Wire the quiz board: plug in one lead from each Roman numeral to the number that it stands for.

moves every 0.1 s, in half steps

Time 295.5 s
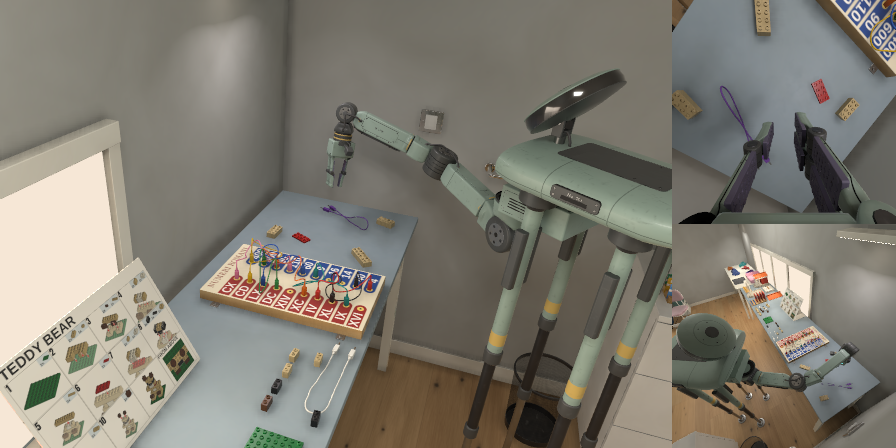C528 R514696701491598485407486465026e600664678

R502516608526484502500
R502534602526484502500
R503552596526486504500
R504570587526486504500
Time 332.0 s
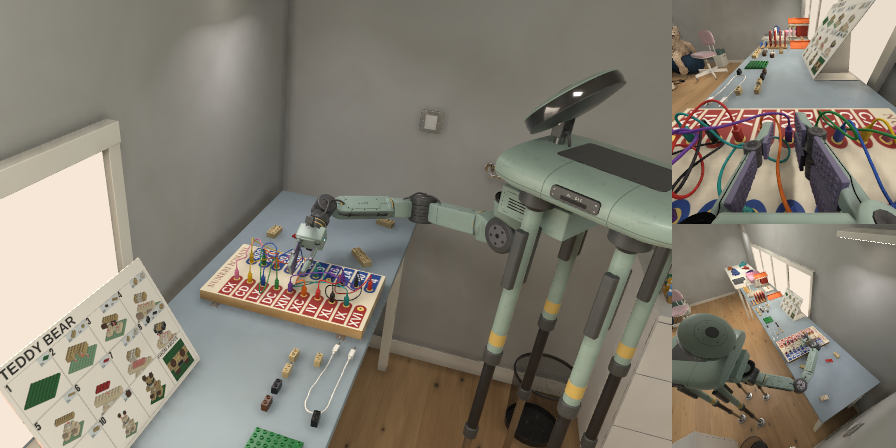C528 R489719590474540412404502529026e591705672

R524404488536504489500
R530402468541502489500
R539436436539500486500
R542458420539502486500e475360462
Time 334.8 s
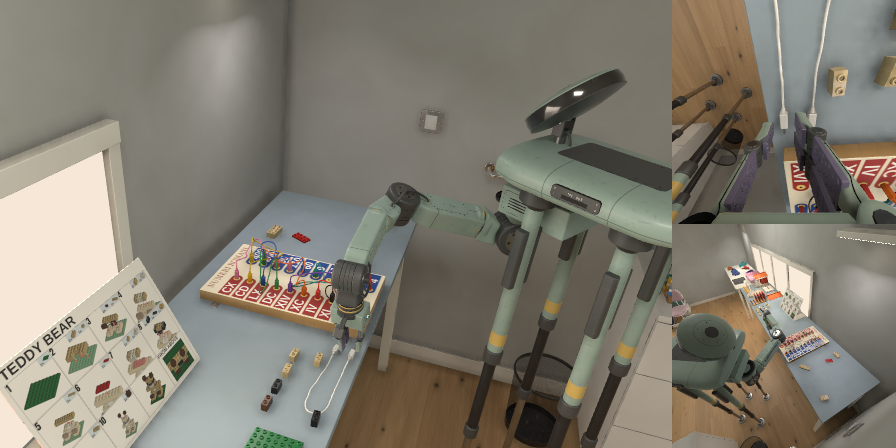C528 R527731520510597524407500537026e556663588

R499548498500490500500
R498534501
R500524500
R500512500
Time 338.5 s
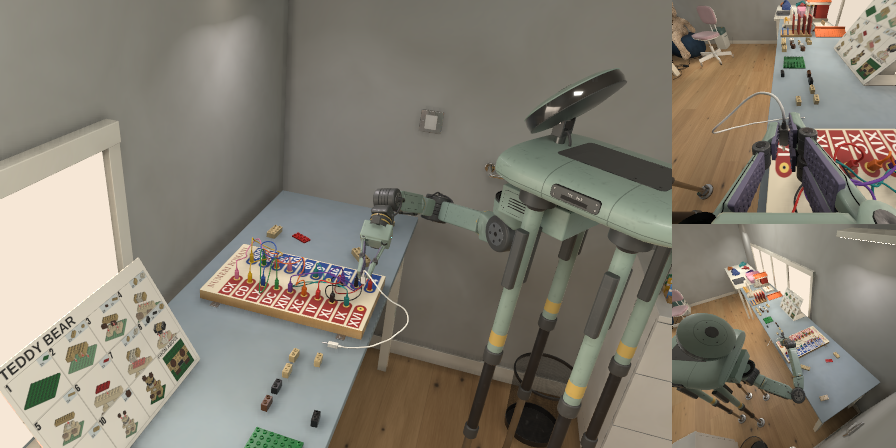C528 R536705566474548416405500530011e607712679

R504572520466500511500
R502572512469500510500
R501556504479500507500
R500540500490500503500
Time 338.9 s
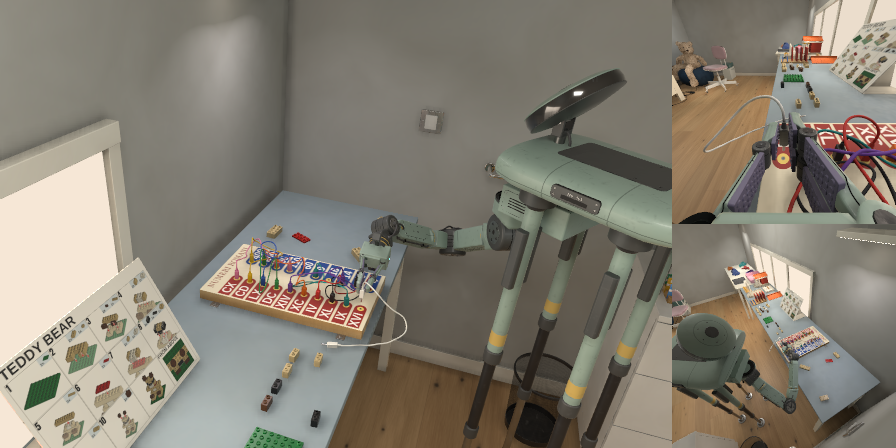C528 R536719569471526408405500530011e623738671

R500522500
R500510500
R500504500
hold
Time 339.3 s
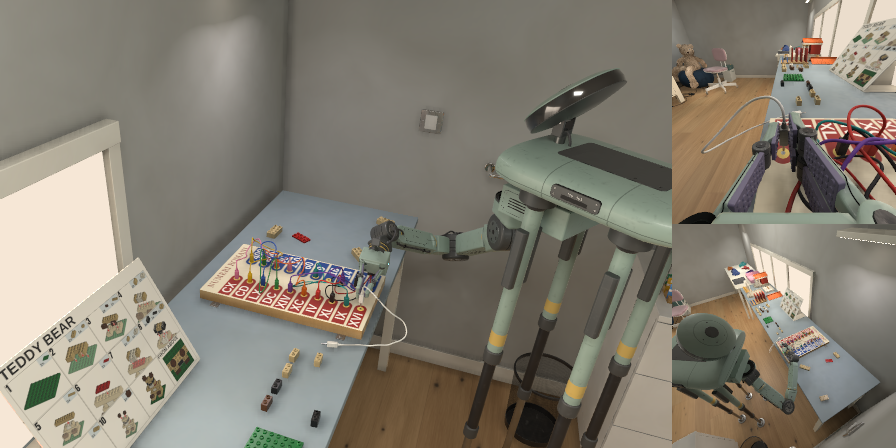C528 R536722569471526408405500530011e625740670

hold
hold
hold
hold
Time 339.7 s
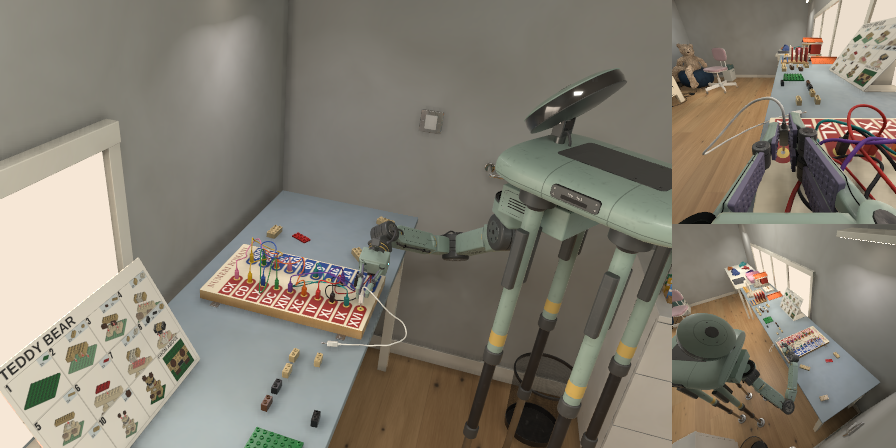C528 R536722569471526408405500530011e625740670

hold
hold
hold
hold
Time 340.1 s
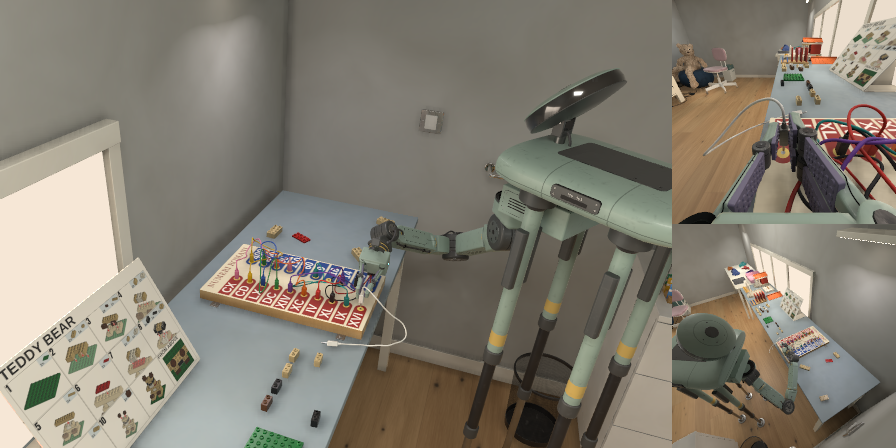C528 R536722569471526408405500530011e625740670

hold
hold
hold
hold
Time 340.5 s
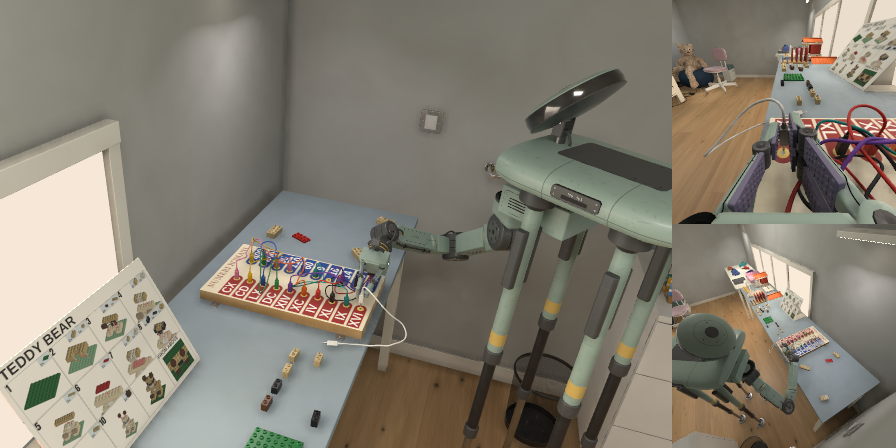C528 R536722569471526408405500530011e625740670

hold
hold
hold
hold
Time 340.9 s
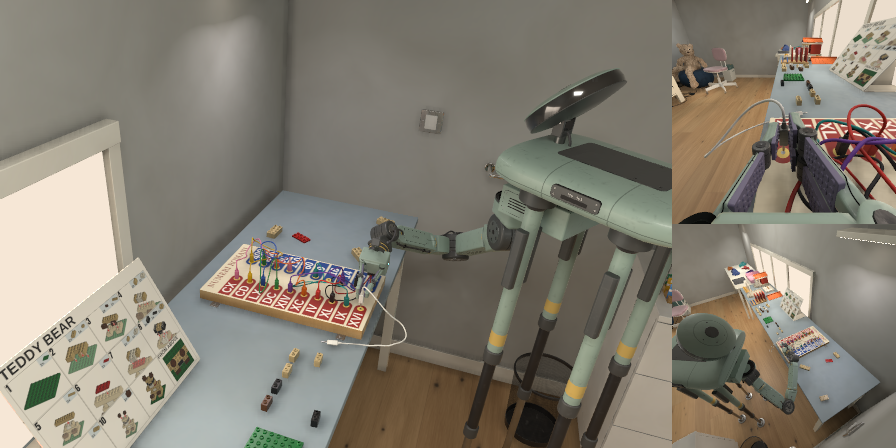C528 R536722569471526408405500530011e625740670

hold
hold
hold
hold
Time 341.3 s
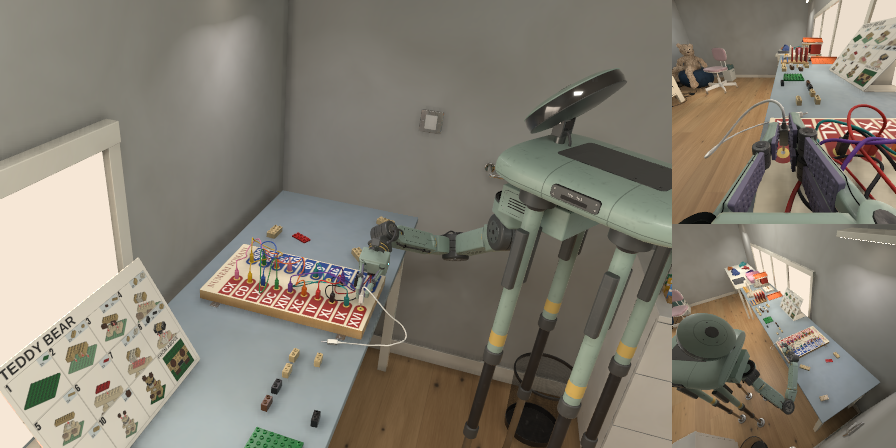C528 R536722569471526408405500530011e625740670

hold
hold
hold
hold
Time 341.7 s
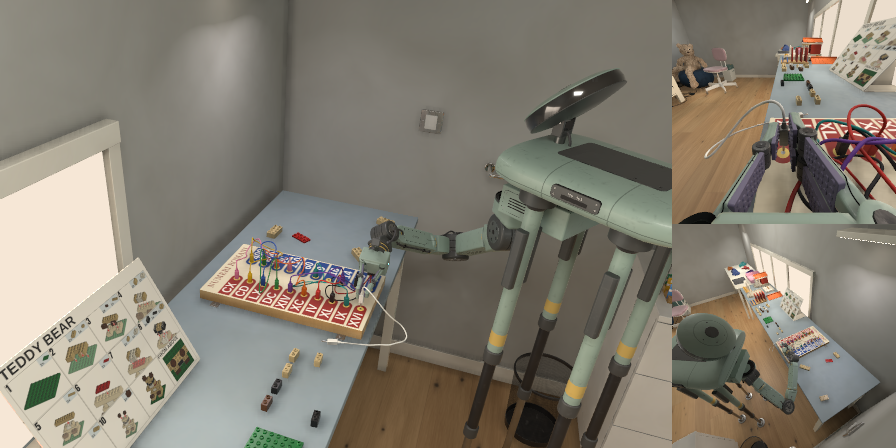C528 R536722569471526408405500530011e625740670

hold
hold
R502502499498500501500
R501504497496500501500
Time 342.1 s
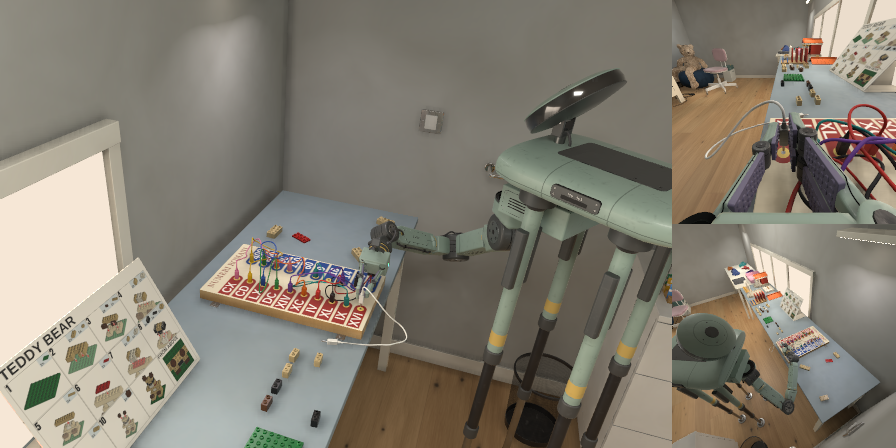C528 R536723569471525408405500530011e625741670

R501506496
R501510497
R500512500
R500512500
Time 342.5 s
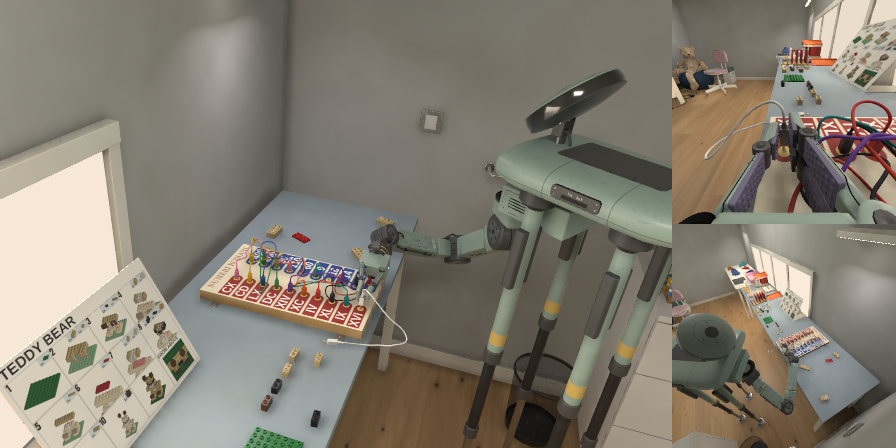C528 R536724569471524407405500530011e626742669

R499514498
R501516497
R501516497502498499500
R501518496503498497500
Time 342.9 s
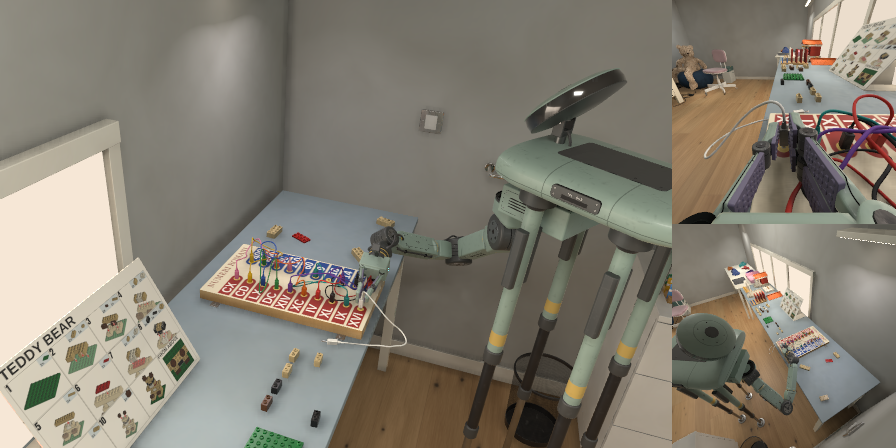C528 R536727569471524407405499530011e627744668

R501518496503498497500
R501520496505498496500
R501524496
R500528494507498496500
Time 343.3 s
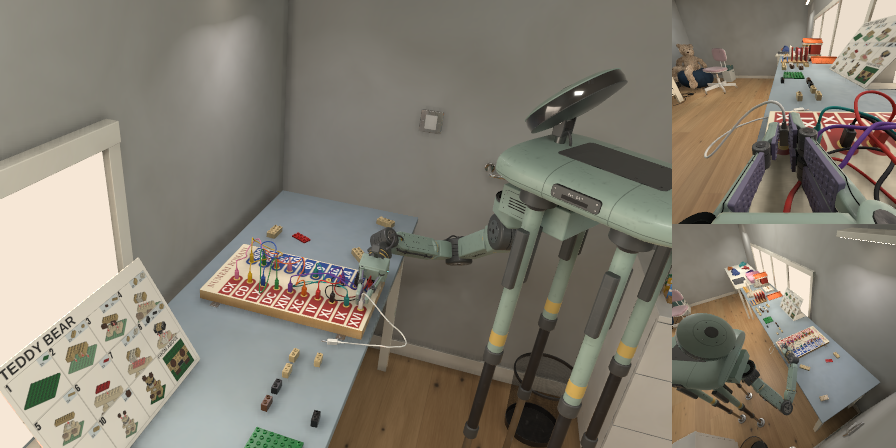C528 R536728569471525408405499530011e627743668

R500528494
R500528494507498496500
R500534494509498495500
R500538494
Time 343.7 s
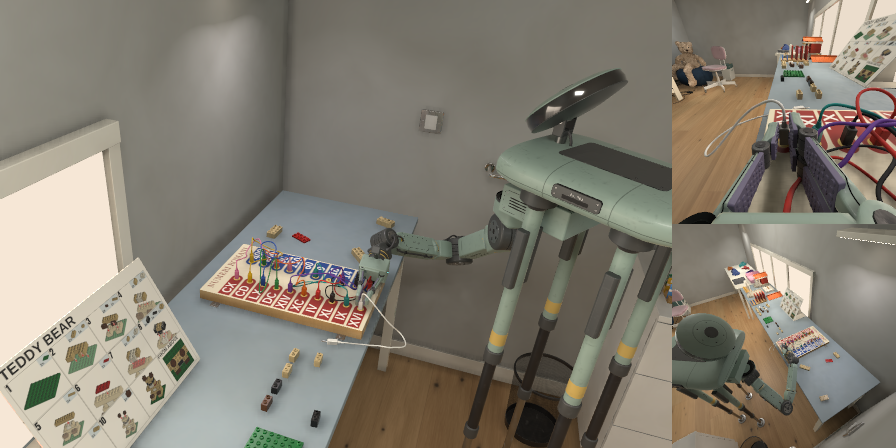C528 R536729569471526408405498530011e628743668

R499500498499500498500
hold
hold
hold
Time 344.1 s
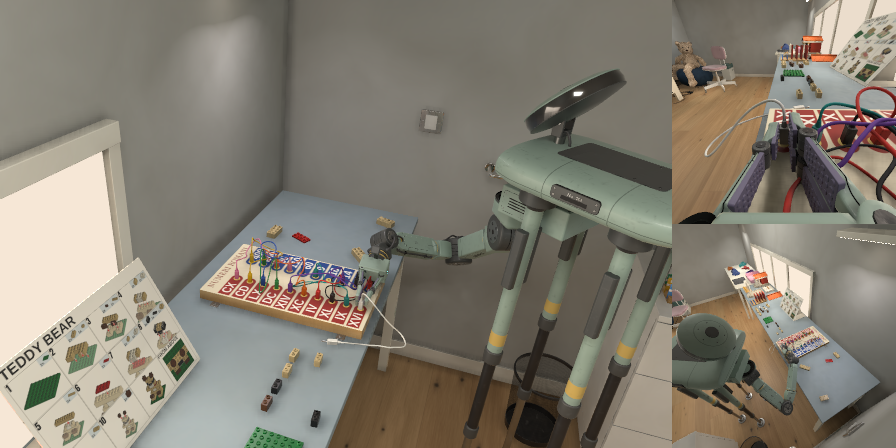C528 R536729569471526408405499530011e627743668

hold
hold
R501498496499498498500
hold
hold
R500500500500500500500
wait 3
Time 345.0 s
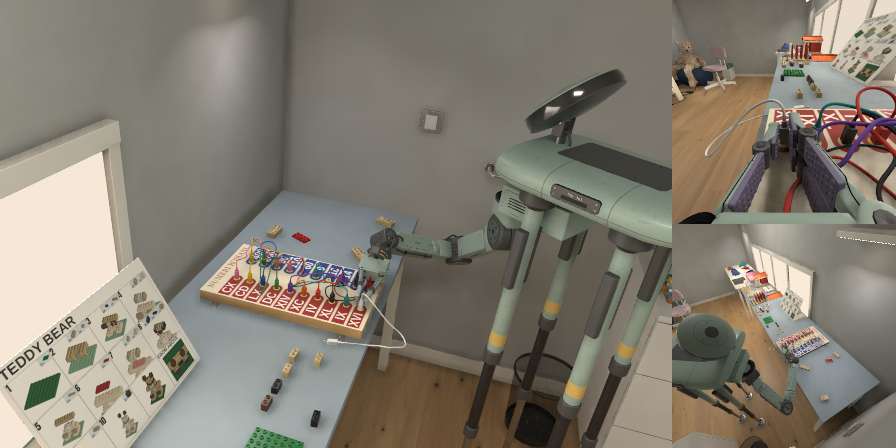C528 R536729569471526408405499530011e627743668

R500500500500500500515
hold
hold
hold
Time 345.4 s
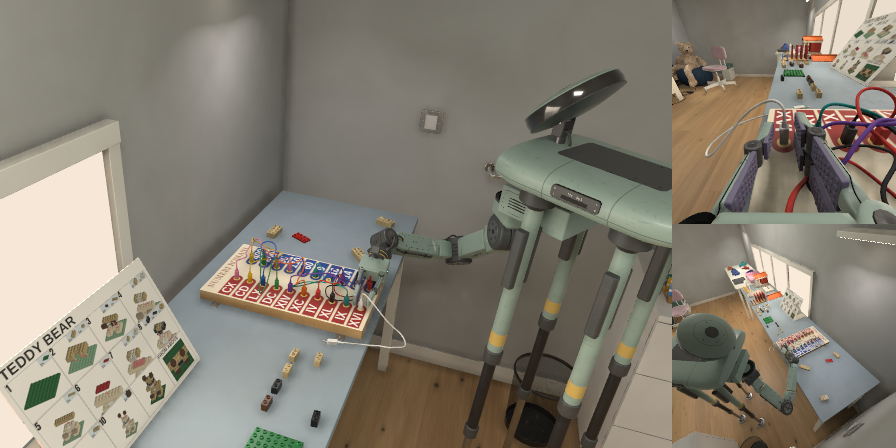C528 R536729569471526408405499530026e628743668

R500500500
R502488508500498500500
R507472521
R511452536508492504500
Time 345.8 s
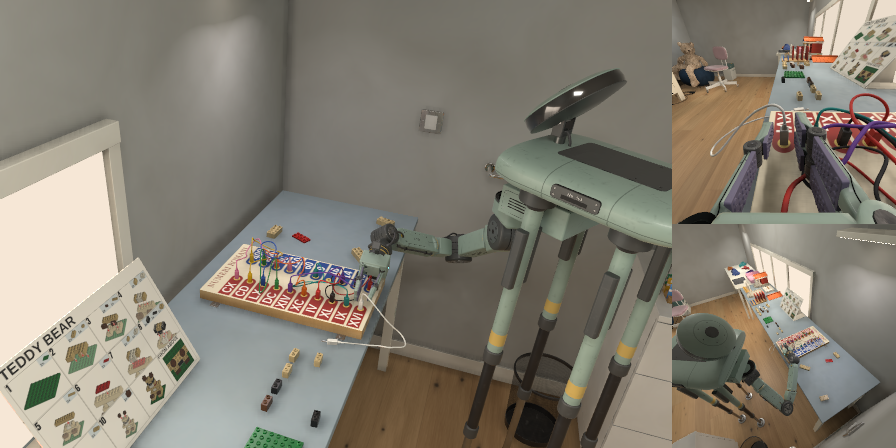C528 R537725571472526408404499529026e628742670

R512434546514486510500
R506420534519480515500
R497418511522476516500
R491426490524476518500
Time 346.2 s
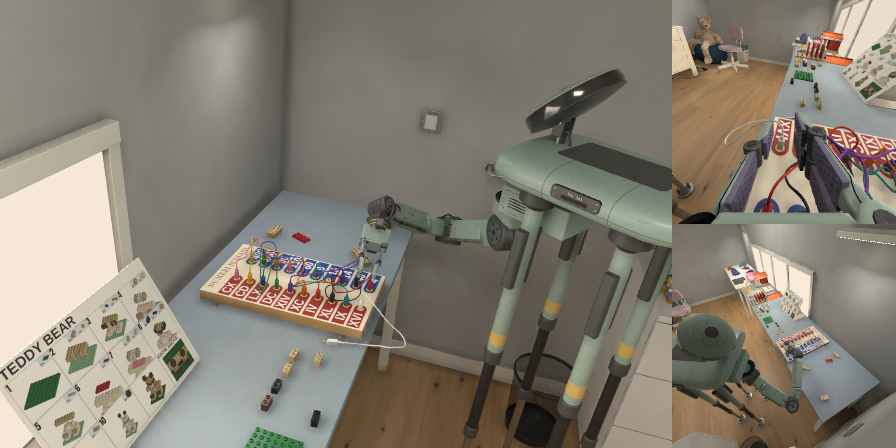C528 R538708577482538409402486513026e619728677

R487434479524476518500
R485452471522476518500
R484472469522476518500
R484486469524474518500
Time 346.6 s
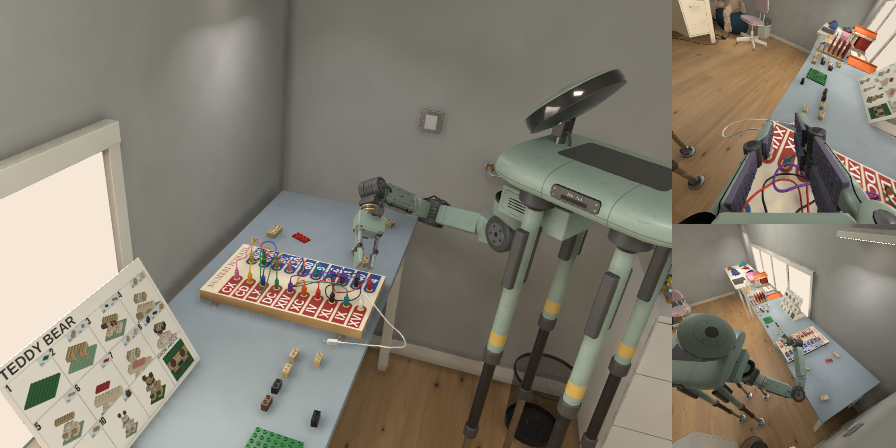C528 R535700571492552415404472492026e601711677

R484494469524476518500
R482496468525476519500
R482498470522476518500
R484498469522476518500
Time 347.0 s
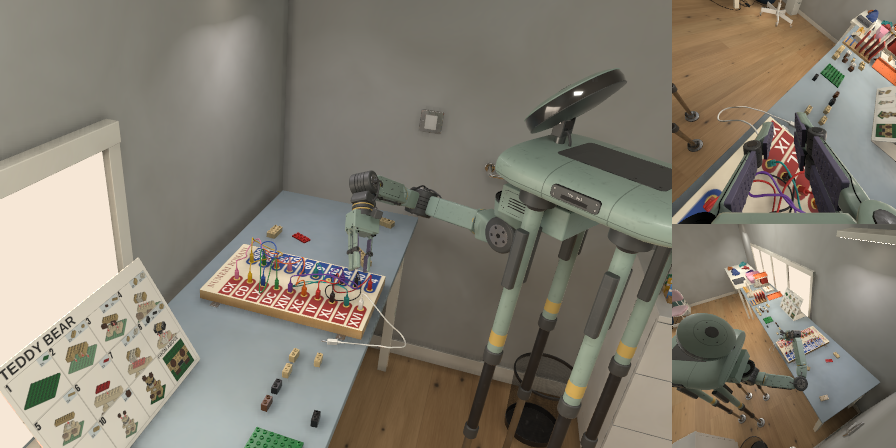C528 R531699564500566425412464469026e588699672

R486498469524476518500
R486496469524478518500
R484496467525476519500
R484498467523476520500
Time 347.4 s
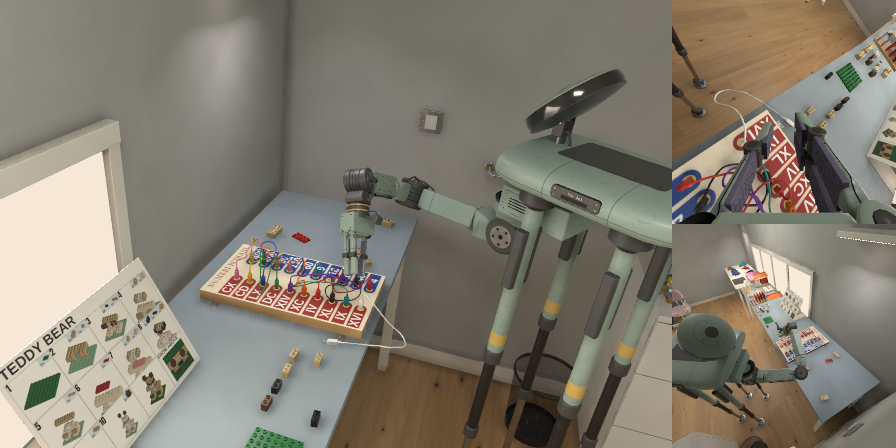C528 R528698558502578438425460447026e577688663

R485498467524476518500
R488498468524476518500
R485498467525476519500
R485500467525478519500
